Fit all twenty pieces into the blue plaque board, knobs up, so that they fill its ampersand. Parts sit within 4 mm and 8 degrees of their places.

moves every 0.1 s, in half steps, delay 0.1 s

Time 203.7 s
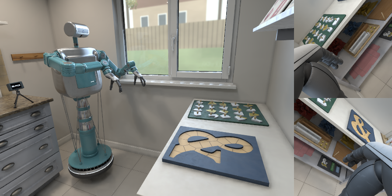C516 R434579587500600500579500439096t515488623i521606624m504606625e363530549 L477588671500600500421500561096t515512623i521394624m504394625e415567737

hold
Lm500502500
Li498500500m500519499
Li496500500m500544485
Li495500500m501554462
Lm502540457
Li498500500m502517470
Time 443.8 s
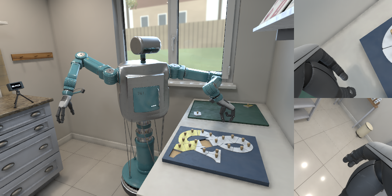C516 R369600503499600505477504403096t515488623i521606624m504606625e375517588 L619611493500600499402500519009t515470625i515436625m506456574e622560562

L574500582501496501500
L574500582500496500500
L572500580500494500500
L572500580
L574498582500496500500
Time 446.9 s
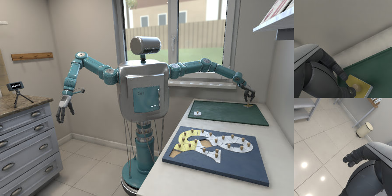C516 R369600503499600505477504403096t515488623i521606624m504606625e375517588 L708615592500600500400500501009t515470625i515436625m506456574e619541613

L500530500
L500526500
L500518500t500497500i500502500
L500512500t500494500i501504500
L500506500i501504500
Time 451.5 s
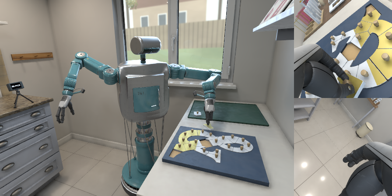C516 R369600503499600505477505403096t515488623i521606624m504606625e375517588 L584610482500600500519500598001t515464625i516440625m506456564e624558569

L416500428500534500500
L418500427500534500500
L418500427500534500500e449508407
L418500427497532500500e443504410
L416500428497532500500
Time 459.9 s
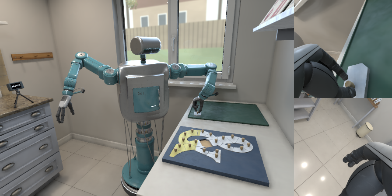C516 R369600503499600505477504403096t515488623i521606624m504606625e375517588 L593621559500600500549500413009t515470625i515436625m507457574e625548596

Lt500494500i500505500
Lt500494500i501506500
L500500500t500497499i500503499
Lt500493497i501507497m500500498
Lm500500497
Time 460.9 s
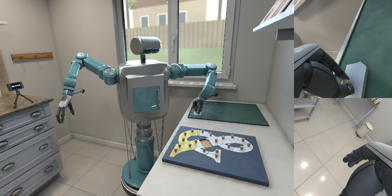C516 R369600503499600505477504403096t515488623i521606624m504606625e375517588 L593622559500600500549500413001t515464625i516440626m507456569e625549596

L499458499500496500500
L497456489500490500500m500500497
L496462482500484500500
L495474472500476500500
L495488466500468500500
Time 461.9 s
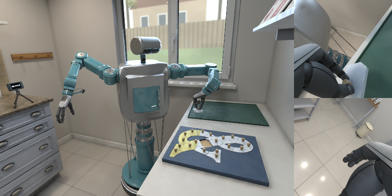C516 R369600503499600505477504403096t515488623i521606624m504606625e375517588 L591610547500600500579500439001t515464625i516440626m507456565e625548595

L492500460500462500500
L494500459500462500500
L492500460500464500500
L492500460500464500500
L492500460497462500500
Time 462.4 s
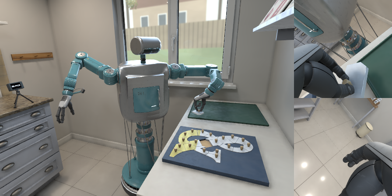C516 R369600503499600505477504403096t515488623i521606624m504606625e375517588 L589610536500600501596500471001t515464625i516440626m507456565e625550592

L492500460497462500500
L494500462500462500500
L492500460500462500500
L492500460500462500500
L492500460500462500500
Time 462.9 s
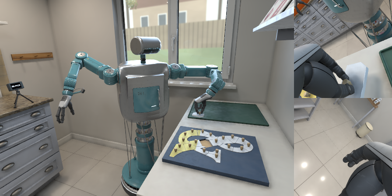C516 R369600503499600505477504403096t515488623i521606624m504606625e375517588 L587610525500600501600500506001t515464625i516440626m507456565e625551590

L492500460499462501500
L492500460497464500500
L492498460499464499500
L492498460500462500500
L492500460500462500500e502498490
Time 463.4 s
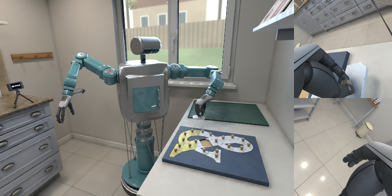C516 R369600503499600505477504403096t515488623i521606624m504606625e375517588 L584610514500600500592500540001t515464625i516440626m507456565e626552588

L492500460500462500500
L492500460500462500500
L492500460500462500500
L494500462497462500500
L492500460497462500500
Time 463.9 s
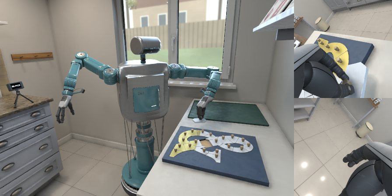C516 R369600503499600505477504403096t515488623i521606624m504606625e375516588 L582610503500600501572499569001t515464625i516440626m507456565e626553584

L492500460500462500500
L492500460500462500500
L492500460500462500500
L492498460500462500500
L492498460500462500500
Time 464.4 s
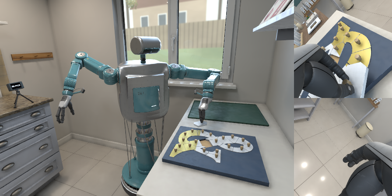C516 R369600503499600505477504403096t515488623i521606624m504606625e375516588 L580610492500600500544500590001t515464625i516440626m507456565e625557577

L492500460500462500500
L492500460500462500500
L492500460499462499500
L492500460499462499500
L492498460499462501500
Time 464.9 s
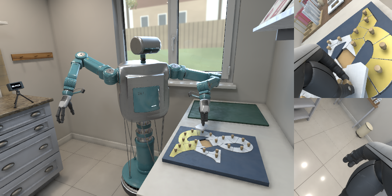C516 R369600503499600505477504403096t515488623i521606624m504606625e375516588 L578610482500600501510499600001t515464625i516440626m507456565e623562566

L492498460499462501500
L492500460500462500500e477512444
L492500460500462500500e473510443
L492500460499462499500e470512443
L492500460499462499500t502492498m500499499
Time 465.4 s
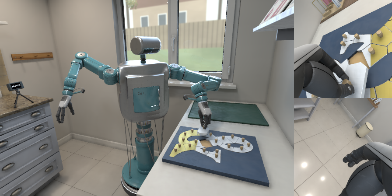C516 R369600503499600505477504403096t515488623i521606624m504606625e375516588 L576610471499600500474500597001t515464625i516440626m507456565e617567552

L492500460500462500500
L492500460500464500500
L492506463501466499500
L492512466500468497500
L495520474499474499500
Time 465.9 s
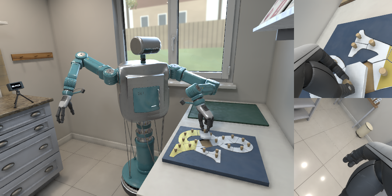C516 R369600503499600505477504403096t515488623i521606624m504606625e375516588 L574610460499600501443499582002t516464625i516440626m507455564e607570537

L497524483500484500500
L499522490500492500500
L499516496
hold
L501504501
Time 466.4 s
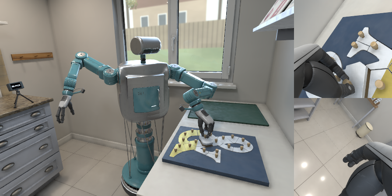C516 R369600503499600505477504403096t515488623i521606624m504606625e375516588 L573616456500600500432500573002t516464625i516440626m507455564e601573532

hold
hold
L500504500500502500500
L500508500500504500500
L500508500
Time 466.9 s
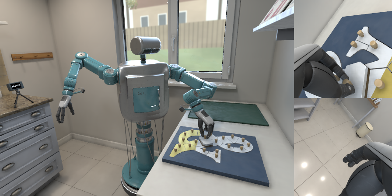C516 R369600503499600505477504403096t515488623i521606624m504606625e375516588 L573616456500600500432500574002t516464625i516440626m507455564e601573533

L500508500
L500508500
L500508500
L500510500
L500510500
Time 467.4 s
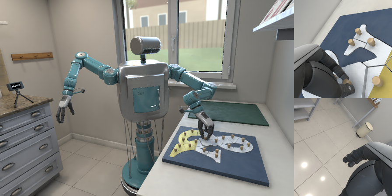C516 R369600503499600505477504403096t515488623i521606624m504606625e375516588 L574619456500600500433500574002t516464625i516440626m507455564e601574533

L500510500
L500508500
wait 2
Lt500496499i501504499
Lt500501500i500501500
Li500499500
Lt500501500i500498500
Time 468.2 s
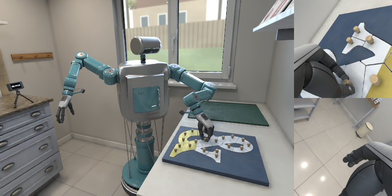C516 R369600503499600505477504403096t515488623i521606624m504606625e375516588 L574621456500600500433500574004t516466625i516440626m507455564e601575533

Lt500502500i499498500
L500498500t500503500i499497500
L500488500t500504500i500496500m500500502
L500474500i500498499e506484497
L500458500i500500499m500503505e507476496
L501444501m500502505e507474496
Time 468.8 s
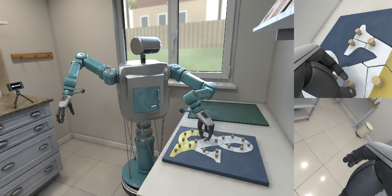C516 R369600503499600505477504403096t515488623i521606624m504606625e375516588 L574617456500600500433500574010t515470625i515436625m507456566e602574533

L503434509t500506499i500494500m499500503e511472497
L510428519t500511499i500489500m499500502e518470505
L518430538500500500500t500515499i500485500m500500502e528470520
L525434557t500511500m500500502
L531448573m500499503
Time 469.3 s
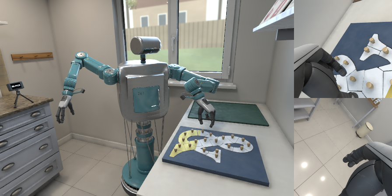C516 R369600503499600505477504403096t515488623i521606624m504606625e375516588 L576599462500600500433500574028t515483624i515423625m506457571e606566534

L536466580
L537484584t500501500
L535494583
L530500571
L525502557
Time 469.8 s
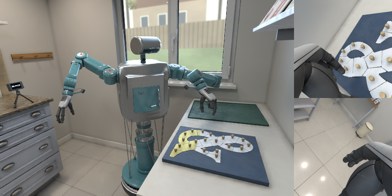C516 R369600503499600505477504403096t515488623i521606624m504606625e375516588 L585592483500600499433501574034t515487624i515420625m506456574e618562552

L516502537
L508500517
L503500506
hold
hold
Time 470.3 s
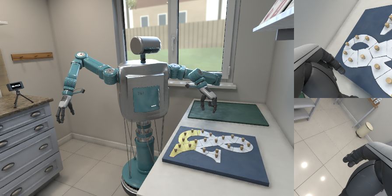C516 R369600503499600505477504403096t515488623i521606624m504606625e375516588 L588593490500600500433500574034t515487624i515420625m506456574e622561561

hold
hold
hold
hold
hold
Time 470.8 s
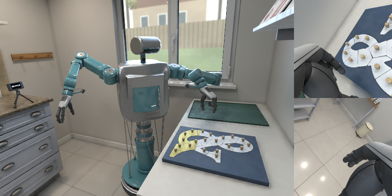C516 R369600503499600505477504403096t515488623i521606624m504606625e375516588 L588593490500600500433500574034t515487624i515420625m506456574e622561561

hold
hold
hold
hold
hold
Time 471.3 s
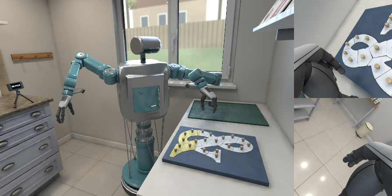C516 R369600503499600505477504403096t515488623i521606624m504606625e375516588 L588593490500600500433500574034t515487624i515420625m506456574e622561561

done
